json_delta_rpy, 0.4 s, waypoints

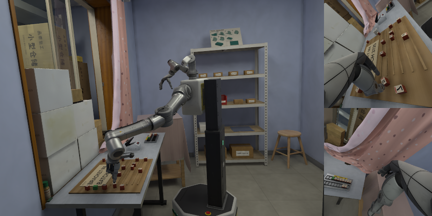R 407 -240 484, 0 0 -100, 100 0 0, 104, tips 9 -10 133, 25 112 135, 7 113 135, -11 113 131. L 273 841 61, 10 9 -99, -72 69 -1, 16, tips 15 -28 134, 16 -74 136, 7 -47 80, -11 -43 71. Base. Camera -474 1725 598, 43 -89 -14, -90 -42 -7

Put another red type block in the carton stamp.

{"right": {"position": {"x": -0.1, "y": 0.2, "z": 0.1}, "rotation": {"roll": 0.1, "pitch": 0.0, "yaw": 0.0}, "thumb": {"thumb_x": 0.0, "thumb_y": 0.1, "thumb_z": 0.0}}, "left": {"position": {"x": -0.1, "y": 0.2, "z": -27.0}, "rotation": {"roll": 0.5, "pitch": 0.2, "yaw": 0.5}, "thumb": {"thumb_x": -0.4, "thumb_y": 0.1, "thumb_z": 0.0}, "index": {"index_x": 0.0, "index_y": 0.6, "index_z": 0.0}, "middle": {"middle_x": -0.1, "middle_y": -0.1, "middle_z": 0.2}, "ring": {"ring_x": 0.0, "ring_y": -0.2, "ring_z": -0.3}}, "base": {"forward": 0.1, "left": 0.0, "turn_left": 0.0}}
